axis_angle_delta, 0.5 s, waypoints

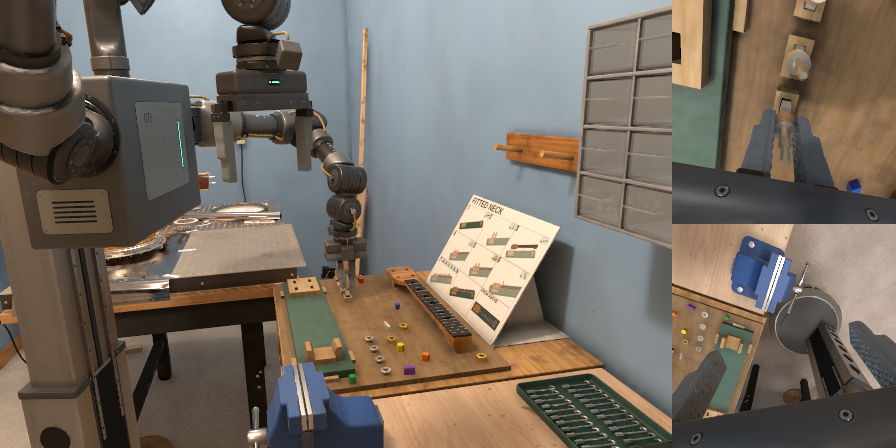R 382 -280 1342, 0 0 -100, -70 -72 0, 110. L 456 348 944, 0 0 -100, 98 21 0, 17. Base. Camera 502 -921 1417, -5 97 -23, 100 4 -4

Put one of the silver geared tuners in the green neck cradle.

right position: -0.1 0.0 0.0
left position: -10.0 0.7 3.7; rotation: 0.43 0.62 0.66 0.1; gripper: 0.0
base: 0.0 0.0 0.0
